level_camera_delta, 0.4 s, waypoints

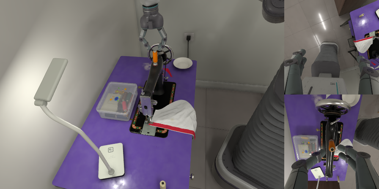R 10 428 693, 3 100 -2, 99 -3 -13, 31, tips 0 -24 146, 12 23 146, -12 25 147. L 388 235 217, 0 100 0, -79 0 61, 126, tips 0 75 145, 12 -74 147, -12 -74 147. Camera 727, -7 72 69, 100 10 0

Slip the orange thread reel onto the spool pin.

R528445494500500500519t500490499i500510500m500508500 L500500500500500500500
